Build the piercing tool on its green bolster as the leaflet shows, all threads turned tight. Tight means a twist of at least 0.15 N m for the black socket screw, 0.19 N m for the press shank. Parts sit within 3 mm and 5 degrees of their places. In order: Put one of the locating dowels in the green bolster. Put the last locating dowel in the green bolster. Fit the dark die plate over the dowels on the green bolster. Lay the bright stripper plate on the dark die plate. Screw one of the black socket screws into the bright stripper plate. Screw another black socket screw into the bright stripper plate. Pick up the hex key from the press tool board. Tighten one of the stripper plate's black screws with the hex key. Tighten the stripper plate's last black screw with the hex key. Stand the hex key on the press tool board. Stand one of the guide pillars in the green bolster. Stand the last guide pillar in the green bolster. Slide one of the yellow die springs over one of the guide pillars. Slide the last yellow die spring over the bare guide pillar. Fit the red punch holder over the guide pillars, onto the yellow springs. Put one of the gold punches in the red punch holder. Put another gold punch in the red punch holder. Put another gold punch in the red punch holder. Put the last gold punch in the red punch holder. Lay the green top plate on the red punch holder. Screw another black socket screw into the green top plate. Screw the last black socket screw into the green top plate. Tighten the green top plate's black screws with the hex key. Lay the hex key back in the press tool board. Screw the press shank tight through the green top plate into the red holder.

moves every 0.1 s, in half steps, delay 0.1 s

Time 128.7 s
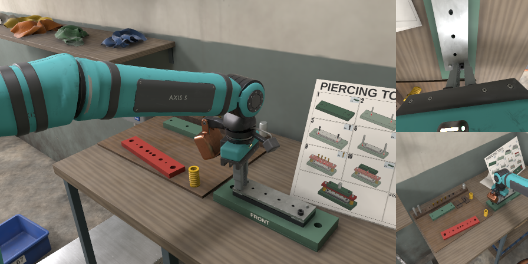C527 R516631433500600500431500428012

R498498499500642500500
R498498499500642500500
R498498499501644498500
R498498500500644498500
R498498500500644498500
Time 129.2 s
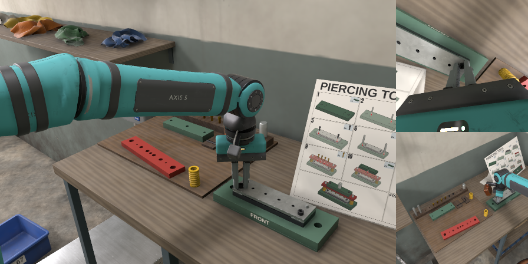C527 R516631433500600500403500524012

R500498500500642500500
R500498500500642500500
R500498500499644499500
R498498499498644499500
R498498499499644497500
